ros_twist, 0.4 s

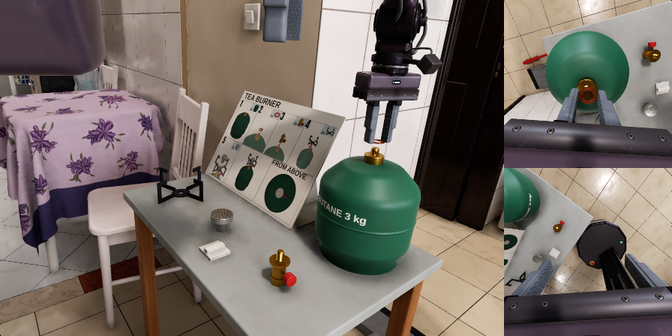R 322 -81 453, 0 0 -100, -56 -83 0, 110. L 618 87 267, 0 0 -100, -100 6 0, 28. Camera 147 -447 450, 34 87 -36, 94 -35 4

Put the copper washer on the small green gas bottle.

right_twist: {linear: {x: 0.000, y: 0.000, z: 0.000}, angular: {x: 0.00, y: 0.00, z: 0.00}}
right_gripper: {position: 0.110}
left_twist: {linear: {x: -0.001, y: 0.002, z: -0.003}, angular: {x: 0.00, y: 0.00, z: 0.00}}
left_gripper: {position: 0.023}
